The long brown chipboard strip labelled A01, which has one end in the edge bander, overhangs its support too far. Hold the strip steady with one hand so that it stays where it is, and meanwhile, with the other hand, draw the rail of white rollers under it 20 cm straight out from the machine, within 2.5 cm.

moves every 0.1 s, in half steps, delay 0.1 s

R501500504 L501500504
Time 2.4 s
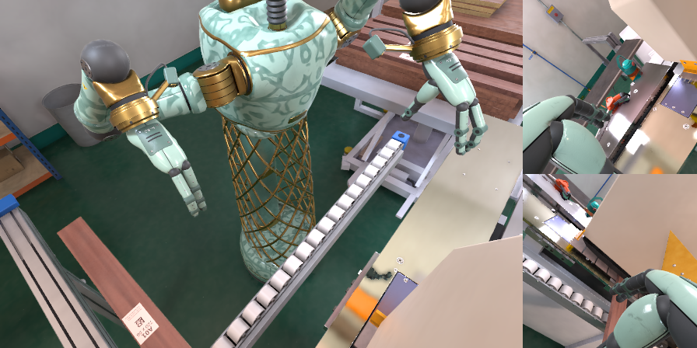C549 R463590323500600500559500419080t513490603i518589604m503590605e418585363 L562583340500600500441500581081t513510603i518411604m503411605e560540415

R494502502500504500500 L500506506501500501500
R484506501500512500500 L495516507503498503500
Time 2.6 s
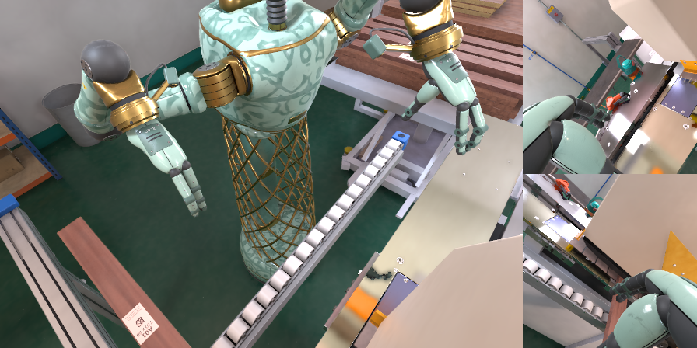C549 R462590323500600500558500419080t513490603i518589604m503590605e418586364 L562583340500600500441499581081t513510603i518411604m503411605e560540415

R470514497500522500500 L490530509505496506500
R456524493500530500500 L485542513508496509500
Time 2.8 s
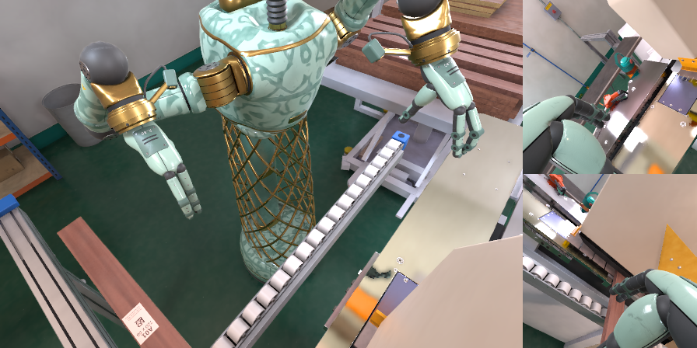C549 R459592323500600501551500414080t513490603i518589604m503590605e417586366 L561586341498600502440497580081t513510603i518411604m503411605e559541415

R448528493500534500500 L484552515511494509500
R442530492499534501500 L484556515511494509500
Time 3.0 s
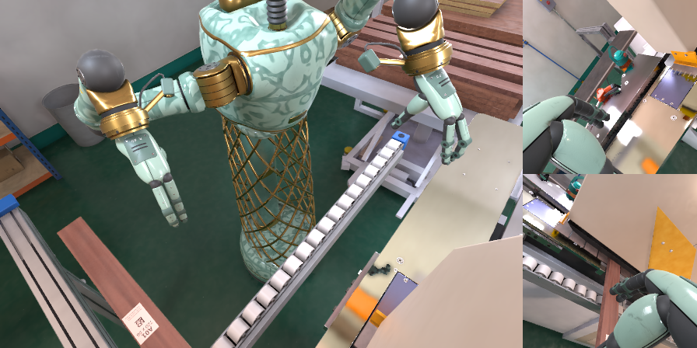C549 R454595321500600501540501408080t513490603i518589604m503590605e415588371 L559592342494600506438491578081t513510603i518411604m503411605e559542414

R441532491499536501500 L482558516511494509500
R441532491500536500500 L482558516511494509500
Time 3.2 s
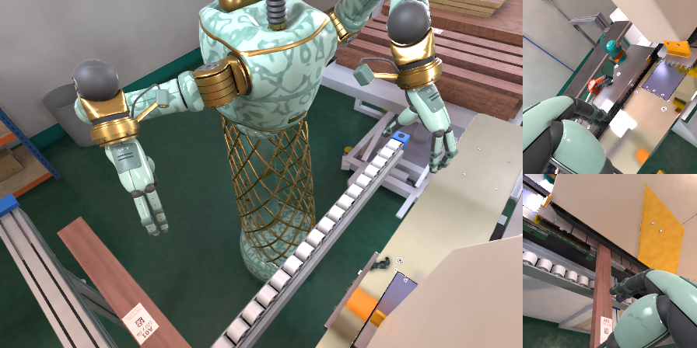C549 R447598320500600500527500404080t513490603i518589604m503590605e414589375 L556598344490599510437486576081t513510603i518411604m503411605e559543412

R442534492500536500500 L484560515509496510500
R444534491499536501500 L484560515509496510500e505520479
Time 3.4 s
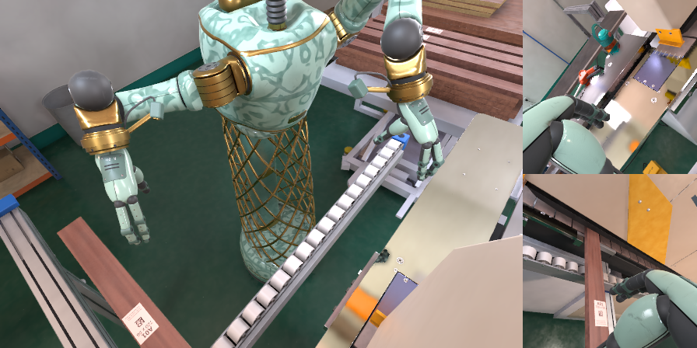C549 R439603318501600501510500401080t513490603i518589604m503590605e413590380 L554607345485598515436479574081t513510603i518411604m503411605e559544410

R444534491499536501500 L484558515511494509500e506522476
R444536491499536501500 L484558515511494509500e501524475
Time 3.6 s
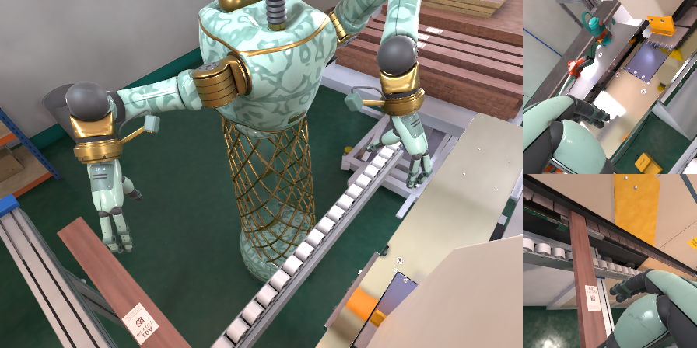C549 R432607317500600500496500400080t513490603i518589604m503590605e412591383 L552613347482597519435474572081t513510603i518411604m503411605e560546408

R444538491499536501500 L484558515508494509500
R445538493500536500500 L485560516508494509500
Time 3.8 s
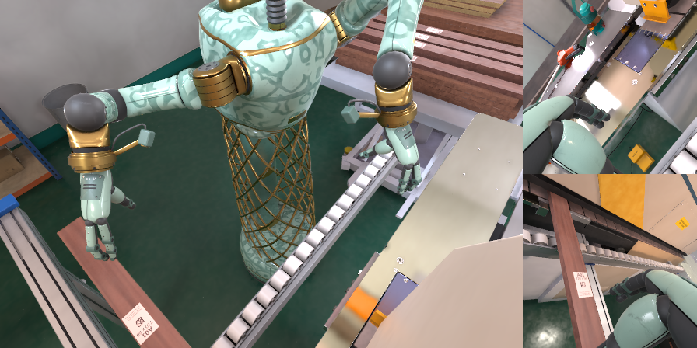C549 R426612316500600500483500402080t513490603i518589604m503590605e412592385 L550620348478595521435469569081t513510603i518411604m503411605e560548406

R448540493500536500500 L486560515511494509500
R449544491501536501500 L486560515511494509500
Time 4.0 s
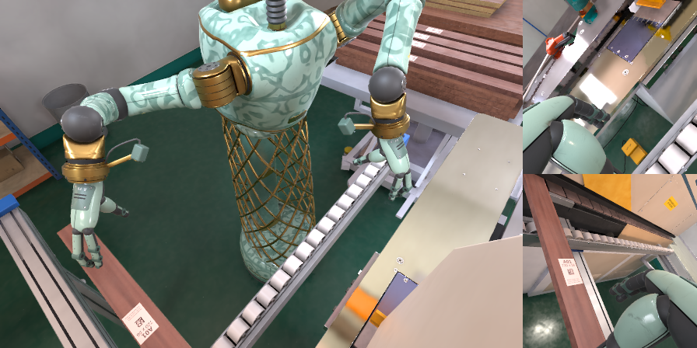C549 R420616314501600500469501405080t513490603i518589604m503590605e412592387 L548626349474593525434464566081t513510603i518411604m503411605e560551404

R452546492500536503500 L488558513511494509500
R456546493499534501500 L487558512509496510500
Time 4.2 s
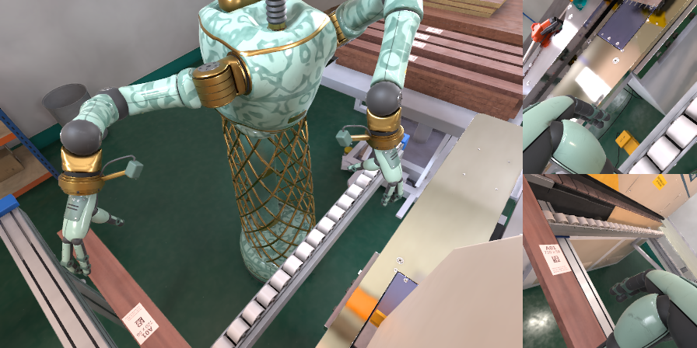C549 R415622313500600500457500410080t513490603i518589604m503590605e412592387 L546633351470591528434459563081t513510603i518411604m503411605e560554401

R465546497499534501500 L489554512508496509500
R476544500499536501500 L492546512507496507500
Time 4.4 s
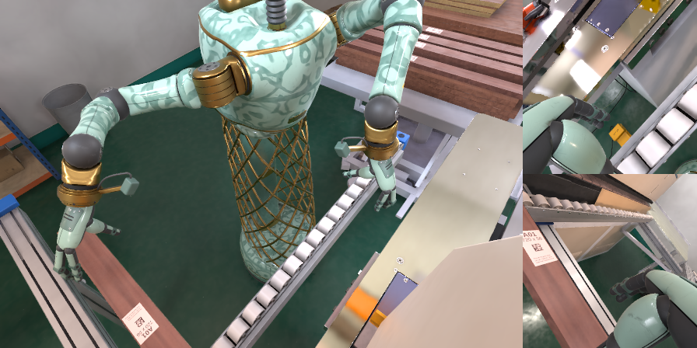C549 R412626313500600500448500415080t513490603i518589604m503590605e412593387 L545637351467590530435456562081t513510603i518411604m503411605e561558399

R486536502500530500500 L494534511505496506500
R494524502500522500500 L497524508e503522489
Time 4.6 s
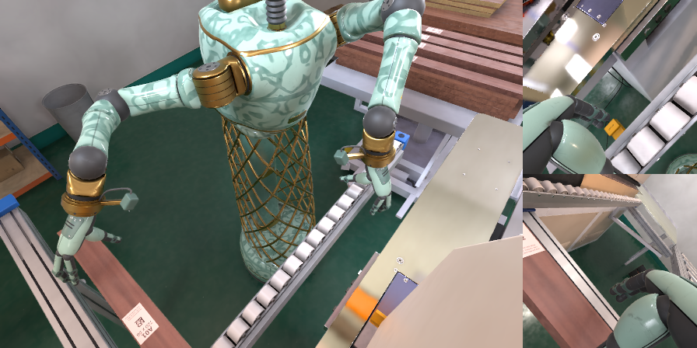C549 R410631312500600500436500423080t513490603i518589604m503590605e412593386 L544642352464588532435452559081t513510603i518411604m503411605e561560397

R499512501499514501500 L497512505501498501500
L498504504
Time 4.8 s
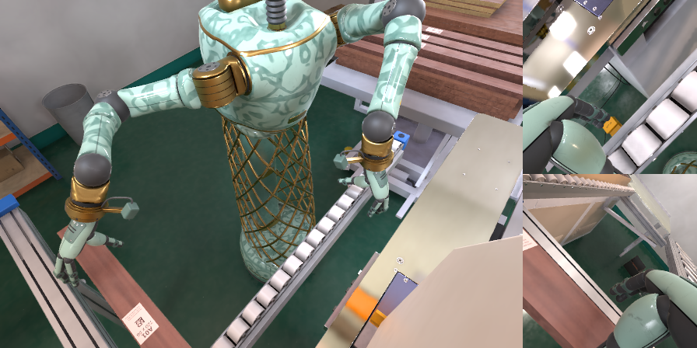C549 R410632312499600500433499426080t513490603i518589604m503590605e412593385 L544643353464588532435452558081t513510603i518411604m503411605e562562397

hold
hold
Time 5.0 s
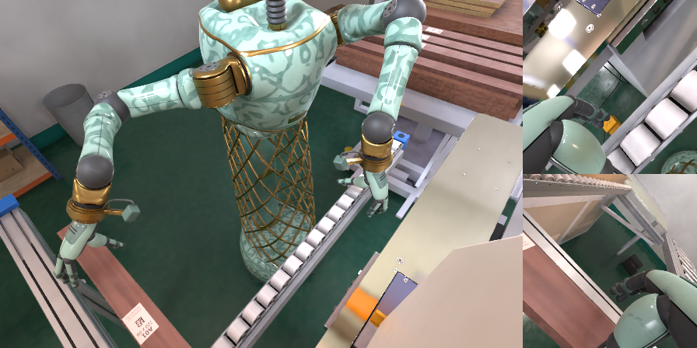C549 R410632312499600500433499426080t513490603i518589604m503590605e412593385 L544643353464588532435452559081t513510603i518411604m503411605e561562397

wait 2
R502500506 L502500506
hold
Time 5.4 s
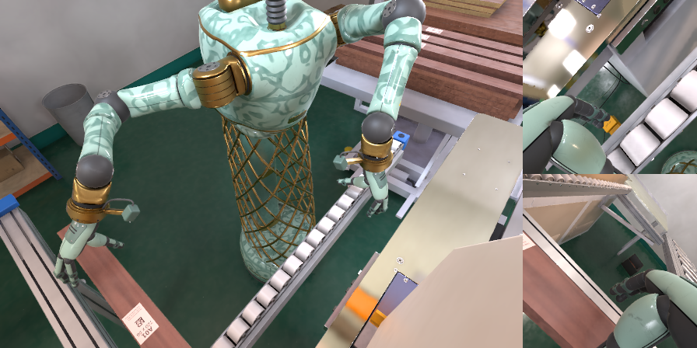C549 R410632312499600500433499426080t513490603i518589604m503590605e412593385 L544643353464588532435452559081t513510603i518411604m503411605e562562397

R502498506
R501498504
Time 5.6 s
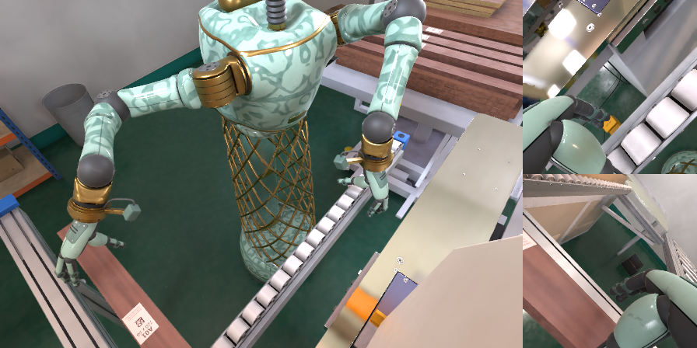C549 R410632313499600500433499426080t513490603i518589604m503590605e412593385 L544643353464588532435452559081t513510603i518411604m503411605e562561397

hold
Rt500501500i500499500m500499500 Lt500499500i500501500m500501500
R500506503t500505501i500495501m500495500 L498506507t500495501i500505501m500505500
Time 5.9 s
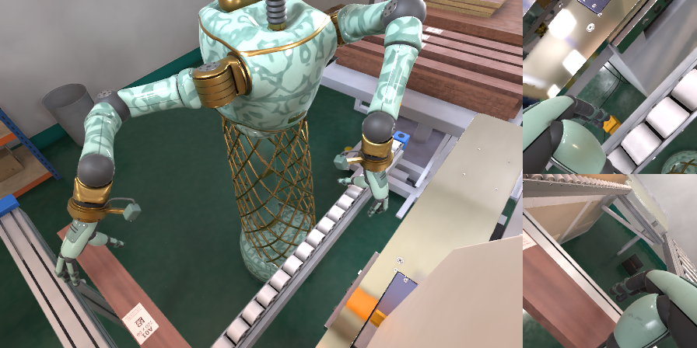C549 R410632313499600500433499426080t513490603i518588605m503589605e412593385 L544643353464588532435452559081t513510603i518412605m503411605e562561397

R500518503t500504501i500494501 L495518507t500496501i500506501
R500526500t500508501i500493501m500495500 L494526508t500492501i500507501m500505500
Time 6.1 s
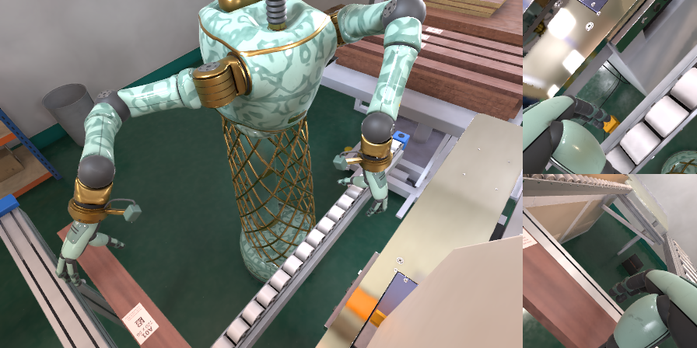C549 R410634313499600500433500426079t513493604i518585605m503586605e412593385 L544645353464588532435452558080t513507604i518415605m504414605e561562396

R500528500i500494500m500495500 L494528508i500506500m500505500
R501522501i500495500m500495500 L495524507i500505500m500505500
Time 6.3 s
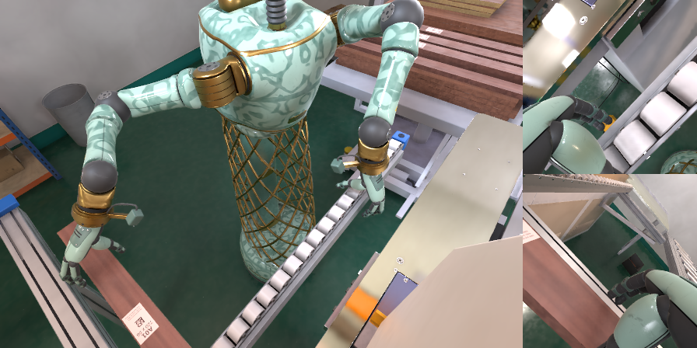C549 R410637312499600500433500426072t513497605i518580606m503584605e412594385 L543648354464588532435452559072t513502605i518420606m504417605e560564395

R501514504t500504500i500496500m500495500 L497516505500500500500t500496500i500504500m500505500
R501508504t500504500i500495500m500495500 L498508507t500496500i500505500m500505500
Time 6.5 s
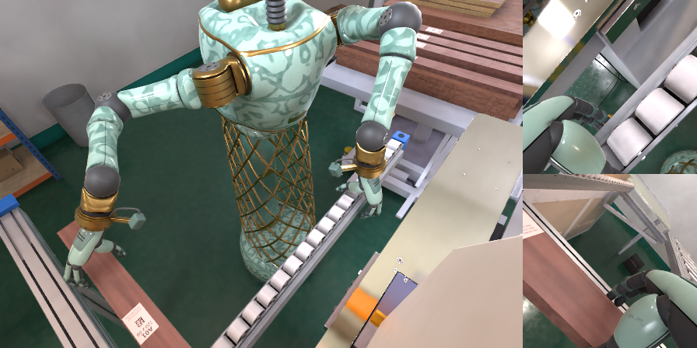C549 R410639312499600500433499426066t513500605i518577605m503580605e412594385 L543650354464588532435452558066t513500605i518423605m504420605e560565395

Rt500504500m500495500 Lt500496500m500505500
Rt500504500i500496500m500495500 L501500504t500496500i500504500m500505500
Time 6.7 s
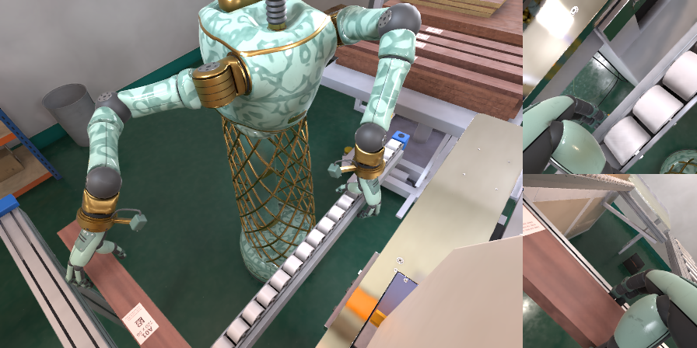C549 R410639312499600500433499426060t513502605i518574605m504577605e412594385 L543650354464588532435452558061t513497605i518425605m504424605e560565395

Rt500504500i500495500m500495500 Lt500496500i500499500m500505500
Rt500504500m500495500 Lt500496500i500499500m500505500
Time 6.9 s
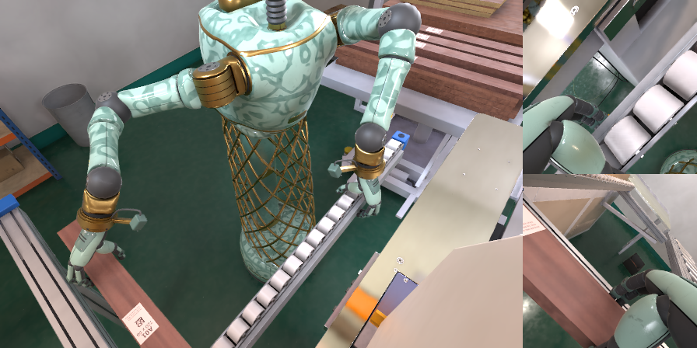C549 R410639312499600500433499426056t513505605i518573605m504574605e412594385 L543650354464588532435452558057t513495605i518425605m504426605e560565395

Rt500504500i500501500m500495500 Lt500496500m500502500
Rt500504500m500495500 Lt500496500m500499500
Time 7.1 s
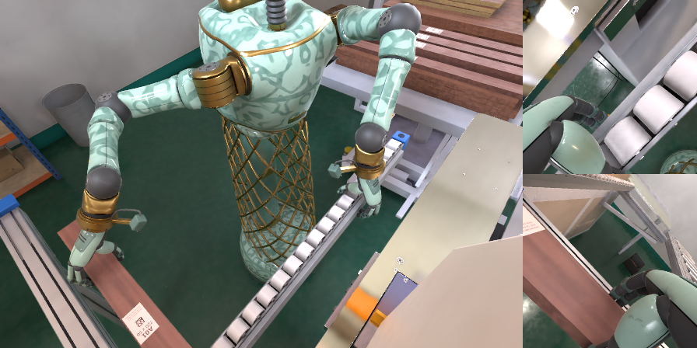C549 R410639312499600500433500426054t513506605i518573605m504572605e412594385 L543650354464588532435452558056t513493605i518424605m504426605e560565395

Rt500506500i500495500m500498500 Lt500496500
R501498504t501521498i500484499m500493499 Lt500494500i500505500m500503500
Rt502534492i499476496m500487497 Lt501480498i500515500m500510499
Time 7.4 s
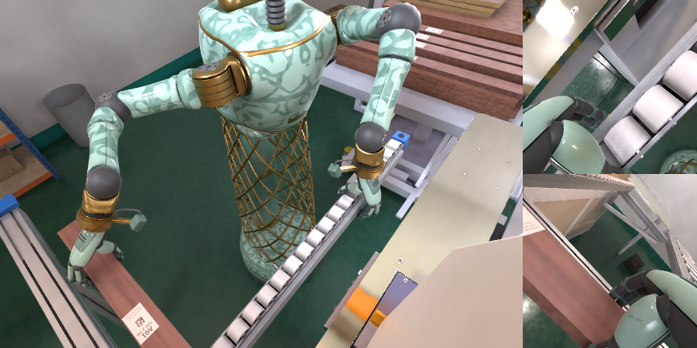C549 R410639312499600500433499426050t513508605i518571605m504572605e412594385 L543650354464588532435452559052t513490605i518426605m504426605e560564395

Rt503537490i499475495m500486497 Lt502467492i499524498m500515498
Rt503538489i499474494m500484496 Lt503465490i499524497m500515497
Rm500484497 Lt503464489i499526496m500517497
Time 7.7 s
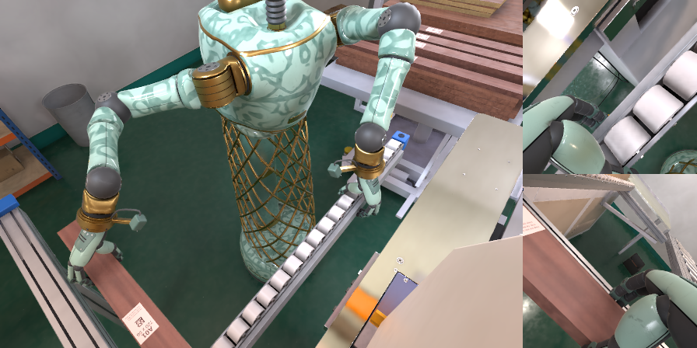C549 R410639312500600500433500425050t513509605i517571605m503572605e412594385 L543650354464588532435452559049t513489605i518427606m503427605e559564395

Li500526495
Ri500474495
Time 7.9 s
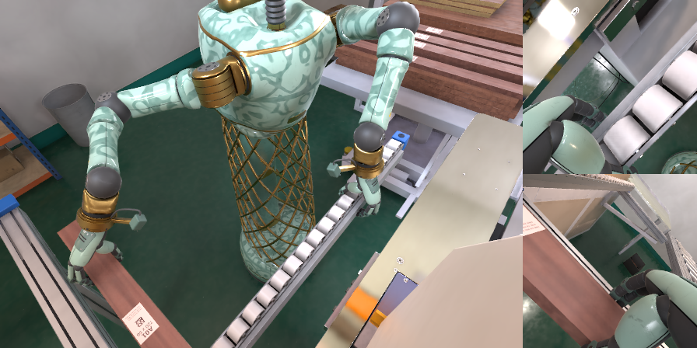C549 R410639312500600500433500425049t513509605i517571605m503571605e412594385 L542650354465588531434453559048t513488604i517427606m503427605e559564395

hold
hold
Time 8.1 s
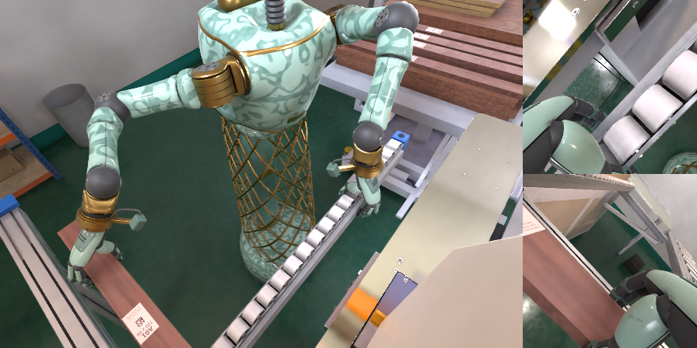C549 R410639312500600500433500425049t513509605i518571605m503571605e412594385 L542650354465589531434454559048t513488604i518428605m503427605e559564395

L497500508
R501498504500500500500 L488500516
R501498504 L470502529e494498500
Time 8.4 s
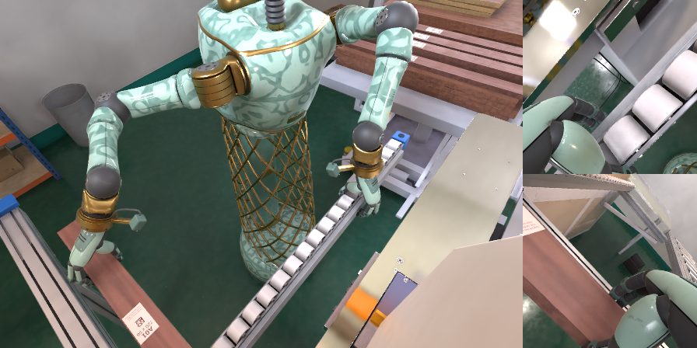C549 R410639312499600500433500426049t513509605i518571605m503571605e412594385 L542650355466589530434454559047t513486604i518426605m503426605e558563395

L449502548t502469490i499528495m501519496e496496501
L432502566t503470490i499528496m500519497e493496501
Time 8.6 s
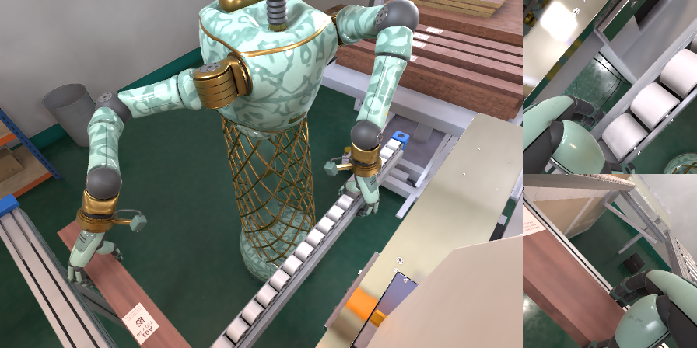C549 R410639312499600501433500426049t512509605i518571605m503571605e412594386 L540650356466589530434454559047t513483604i518424605m503423605e557561396

L422504575e493500498
L419504577e495508494
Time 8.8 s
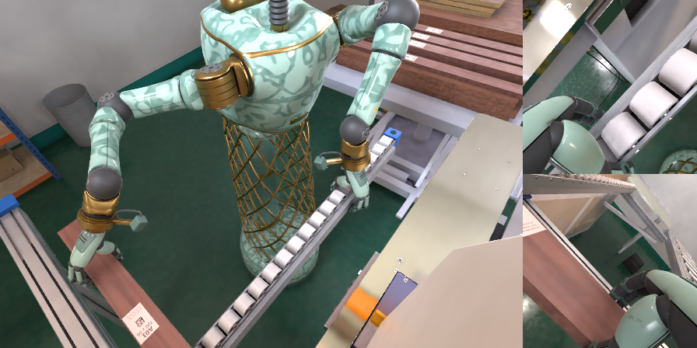C549 R410639312499600500433500426049t512509605i518571605m503571605e412594386 L534650362466589530434455559047t513482603i518423605m503423605e555559396

L419504577e499516490
R501498504 L421504576e501526486
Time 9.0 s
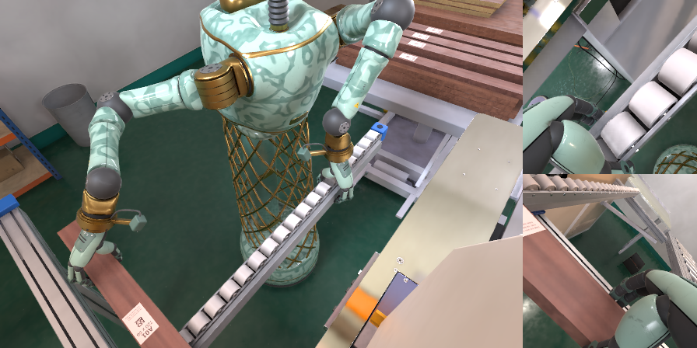C549 R410639312500600500433500426049t512509605i518571605m503571605e412594386 L524650371466589530433455560047t513482603i518423605m503423605e553559396

L422504575e501534483
L428504572e497540481
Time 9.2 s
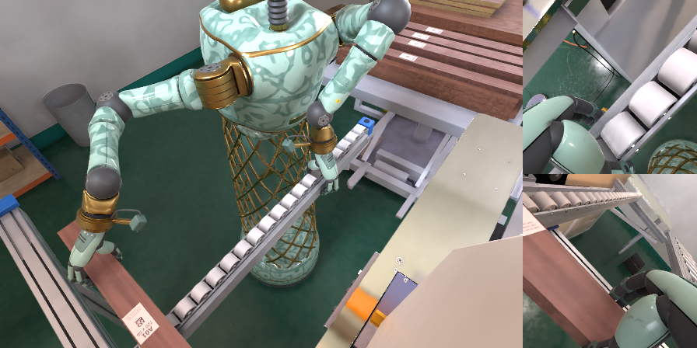C549 R410639312499600500433500426049t512509605i518571605m503571605e412594386 L519650376466589530434455560047t513482603i518423605m503423605e552561395

L431504567e493544480
L444502555e493540483
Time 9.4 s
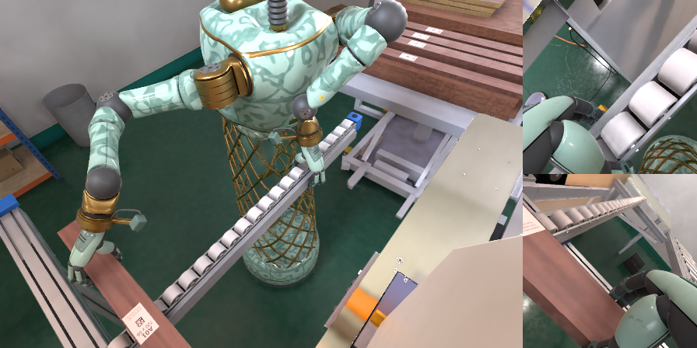C549 R410639312500600500433500426049t512509605i518571605m503571605e412594386 L512650382466589530434455560047t514482603i518423605m503423605e550564393

L461502543e496532487
L476502527e503522492
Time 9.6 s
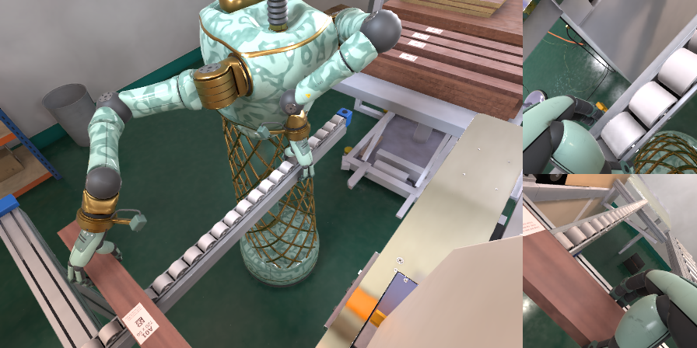C549 R410639312500600500433500425049t513509605i518571605m503571605e412594386 L506650387466589530434455560047t514482603i518423605m503423605e549567392

hold
hold
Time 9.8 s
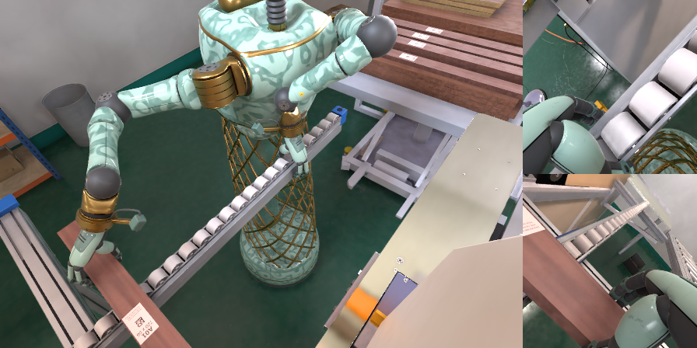C549 R410639312500600500433500426049t513509605i518571605m503571605e412594386 L505650388466589530434455560047t513482603i518423605m503423605e549568391

hold
Rt502528494i499481497m501489498 Lt501479495i500521499m501514499
R501498504t500508500i500495500m500497500 Lt500494499i500506500m500504500
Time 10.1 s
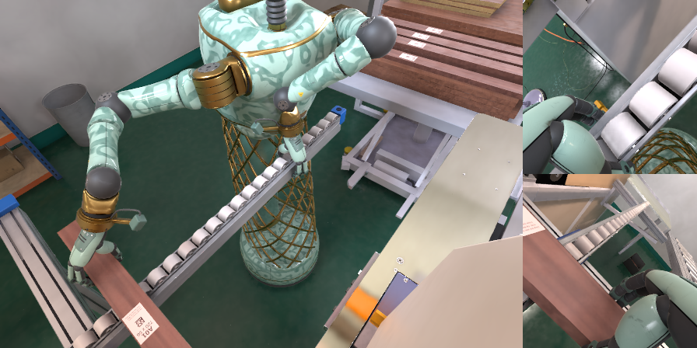C549 R410639312500600500433500426050t513509605i518571605m503571605e412594386 L505650388466589530434455560047t513483604i518423605m503423605e549568391

Rt500499500i500501500m500501500 Lt500501500i500499500m500499500
Rt500498500i500502500m500502500 Lt500502500i500498500m500498500
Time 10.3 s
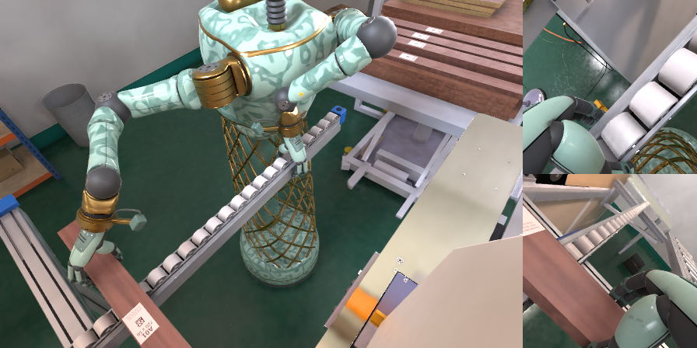C549 R410639312500600500433500426052t513507605i518572605m503572606e412594386 L505650388466589531434454559050t513484604i518421604m503421605e549568391

Rt500497500i500503500m500503500 Lt500503500i500498500m500498500
Rt500496500i500504500m500504500 Lt500505500i500498500m500497500
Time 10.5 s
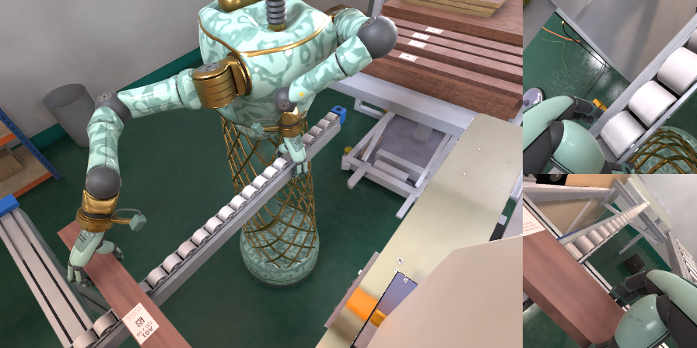C549 R410639312500600500433500425055t513506605i518574605m503574605e412594385 L505650388465588531434453559053t513485604i518419604m503419605e549568391

Rt500488499i500513500m500513500 L498502507t500519501i500493501m500490501
Rt500488500i500512500 Lt500523500i500492500m500489500
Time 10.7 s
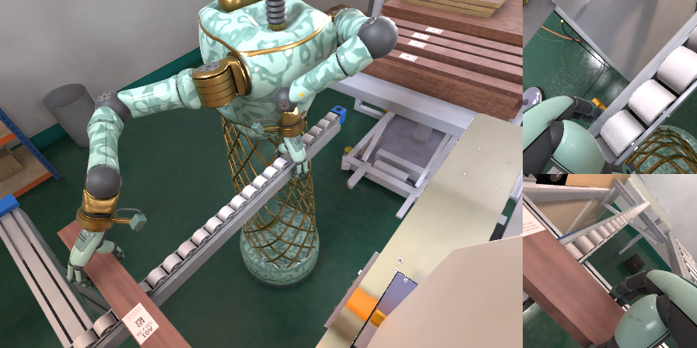C549 R410639312500600500433500425063t513502605i518578606m503578606e412594385 L504650389464588532435452559062t513490604i518416605m503415605e550568391

Rt500492500i500506500m500507500 Lt500520499i500493499m500491500
Ri500499500m500500499 Lt500511498i500498499m500499500
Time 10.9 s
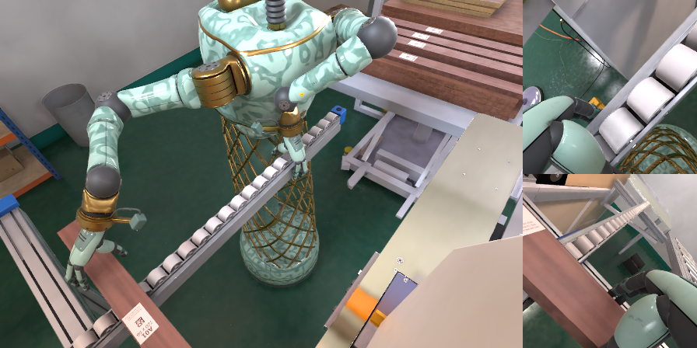C549 R410639312500600500433500425079t512494604i518586605m503586606e412594385 L504650389464588532435452559081t513506604i518410604m503408605e550568391

hold
Rt500501500m500499500 Li500501500m500503500
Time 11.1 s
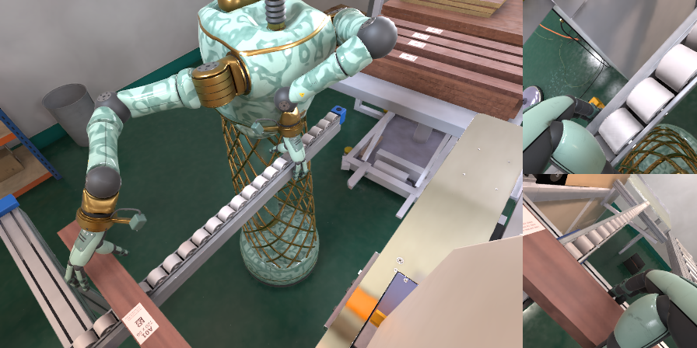C549 R410639312500600500433500425077t513494605i518584606m503584605e412594385 L504650389464588532435452558081t513510603i518410604m503409605e550569391

hold
hold
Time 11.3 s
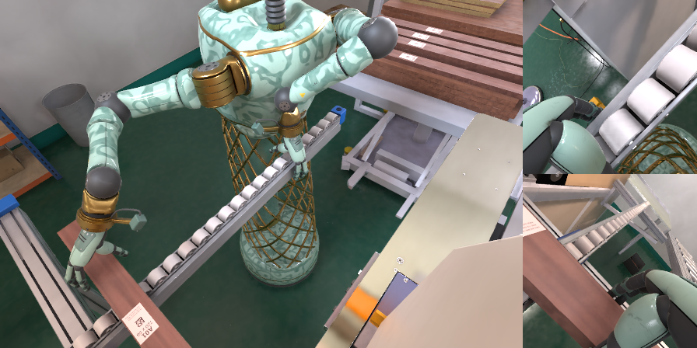C549 R410639312500600500433500425077t513495605i518584606m503584605e412594385 L504650389464588532435452558081t513510603i518411604m503410605e550569391

hold
hold
R500496503 L501498501
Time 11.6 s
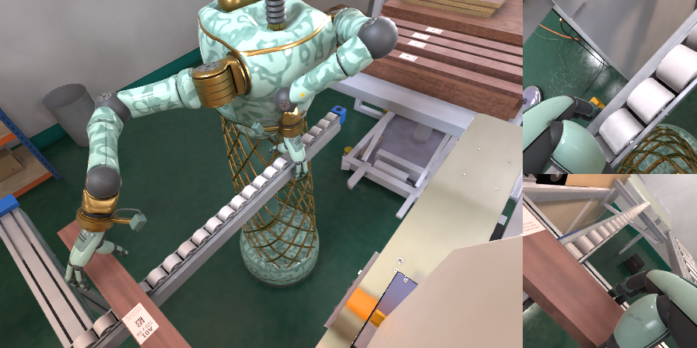C549 R410639312500600500433500425077t513495604i518584606m503584605e412594385 L504650389464588532435452558081t513510603i518411604m503410605e550568391

R500486503 L506484498e514504501
R501472504 L510466494e530504503
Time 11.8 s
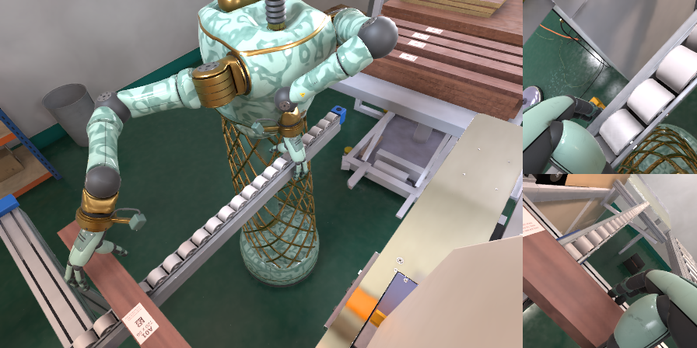C549 R410637312500600500433500425077t513495604i518584606m503584605e412594385 L505648388464588532435452558081t513510603i518411604m503410605e551569391

R503454503 L516448491
R503442503 L519434488
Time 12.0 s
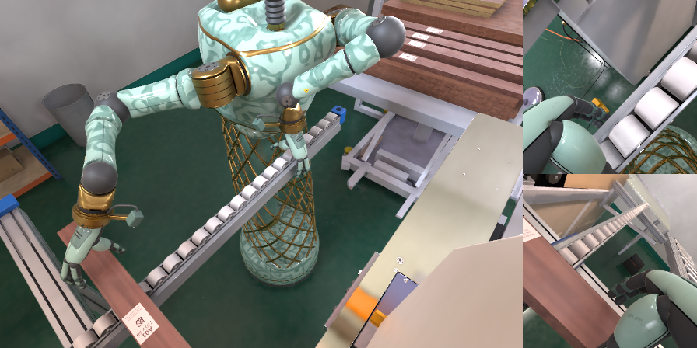C549 R410633312500600500433500425077t513495604i518584606m503584605e412593385 L506643387464588532435452558081t513510603i518411604m503410605e556567393

R501440504 L521430487
R500442503 L519432488
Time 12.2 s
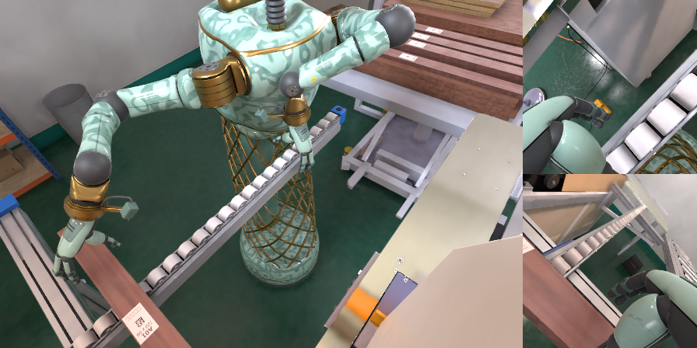C549 R410625312500600500433500425077t513495604i518584606m503584605e412592384 L509633384464588532435452559081t513510603i518411604m503410605e559563395

R500454503 L513446491
R500468503 L507464493
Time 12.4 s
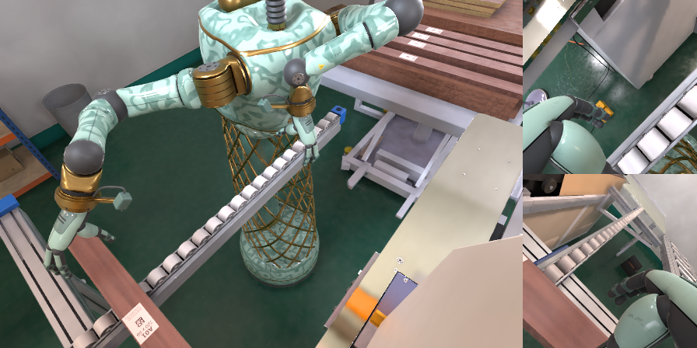C549 R410620312500600500433500425077t513495604i518584606m503584605e412591383 L510628383464588532435452559081t513510603i518411604m503410605e561560398

R500484503 L506482498
hold
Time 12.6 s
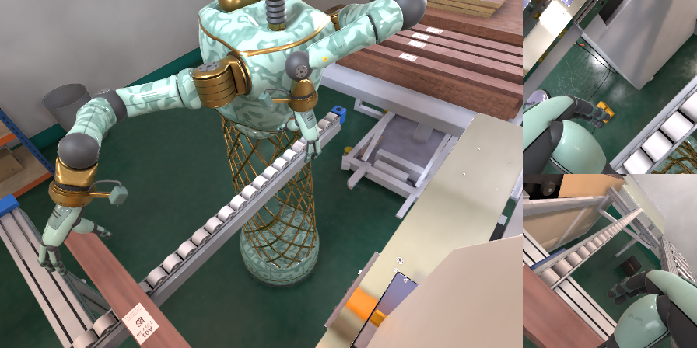C549 R410619312500600500433500425077t513495604i518584606m503584605e412591383 L511627383464588532435452558081t513510603i518411604m503410605e562559399

L500500503
hold
